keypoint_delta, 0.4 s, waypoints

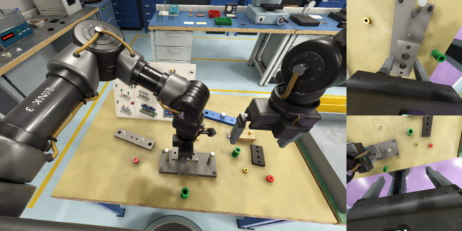R 212 316 193, 0 100 0, 100 0 -8, 110. L 43 531 263, 0 100 0, -8 0 -100, 50. Base. Camera 629, 0 75 66, 100 0 0

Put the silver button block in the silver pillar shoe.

R500500499 L519516498501499511500499491 B500500500
